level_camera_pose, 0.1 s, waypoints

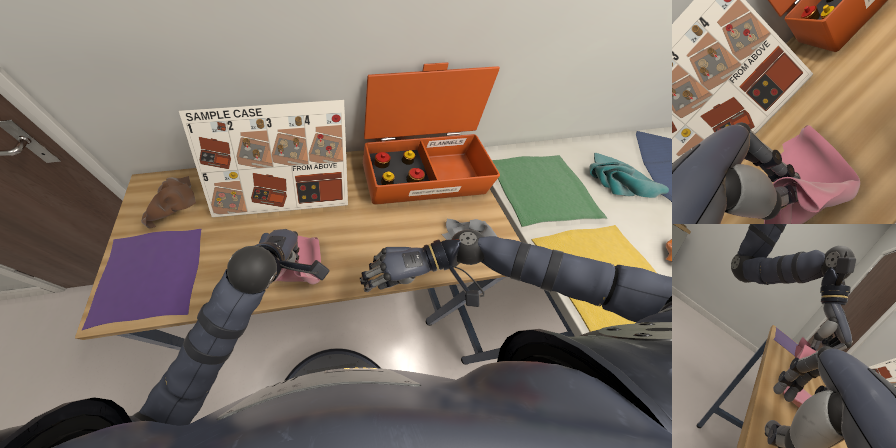R 93 606 207, -50 87 -7, -86 -50 -13, 28, tips 15 25 124, 24 69 125, 6 68 125, -10 40 66, -21 39 60. L -106 578 256, 0 100 -1, -9 -1 -100, 0, tips 15 -36 126, 24 -49 125, 6 -49 126, -11 -43 56, -22 -42 51. Base. Head -8 58. Camera 1525, 0 85 53, 100 0 0
R523652302450587493414450487028t500500500i500500500m500500500r500500500l500500500 L474644314500600499491499400000t500500500i500500500m500500500r500500500l500500500 B500500500 E500500

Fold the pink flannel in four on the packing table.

Rl499500500 L474645319499599485491485402000t505461480i495518491m498518488l501501501 B500500501 E500497
